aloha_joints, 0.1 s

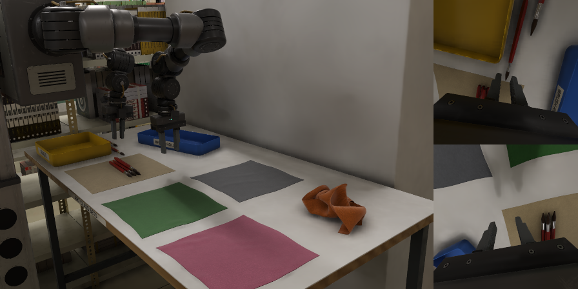R joints 89 12 -117 111 -65 -11 97, 422 -105 84, 0 0 -100, -100 1 0, 41. L joints 87 27 -119 122 -64 -12 91, 370 200 77, -9 0 -100, 100 -1 -9, 20. Torso joints 808. Base. Camera -282 -1322 514, 57 77 -29, 80 -60 -4
[1.527, 0.477, -2.082, 2.130, -1.125, -0.214, 1.581, 0.18, 1.549, 0.218, -2.041, 1.931, -1.127, -0.185, 1.687, 0.37, 0.808, 0.000, 0.000, 0.000]

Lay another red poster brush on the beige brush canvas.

[1.508, 0.521, -2.125, 2.072, -1.079, -0.216, 1.480, 0.18, 1.549, 0.221, -2.042, 1.932, -1.125, -0.185, 1.684, 0.37, 0.808, 0.000, 0.000, 0.000]
